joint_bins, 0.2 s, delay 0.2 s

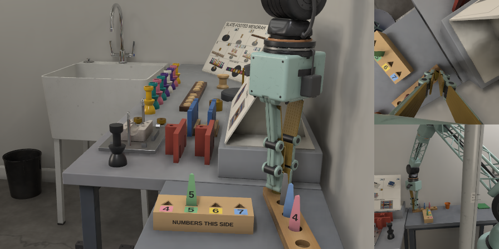R joints -31 47 96 0 37 71, 735 425 49, 0 0 -100, 65 76 0, 14. Torso joints 164. Camera 664 -353 375, -13 95 -28, 99 14 1

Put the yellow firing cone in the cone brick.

128 123 128 128 133 123 0 128
